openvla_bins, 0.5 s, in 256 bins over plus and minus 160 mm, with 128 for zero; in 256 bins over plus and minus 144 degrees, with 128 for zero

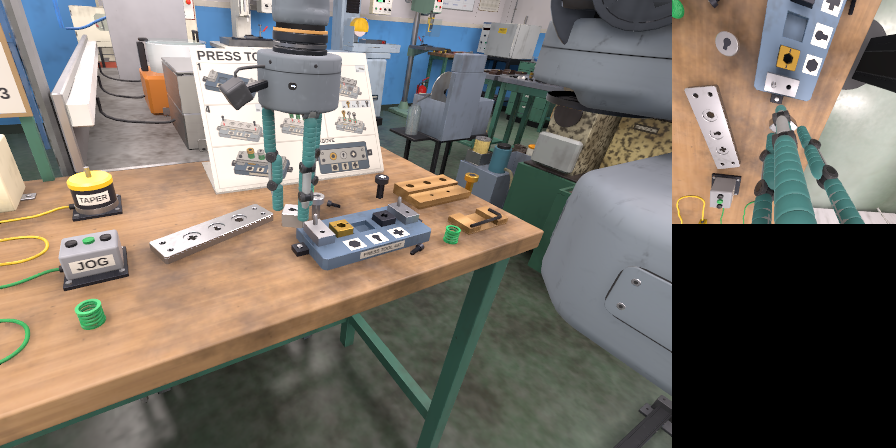R -58 -31 516, -8 86 50, 100 10 -1, 38. Camera 335, 7 -86 -50

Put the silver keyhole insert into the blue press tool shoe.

203 119 181 125 164 149 55
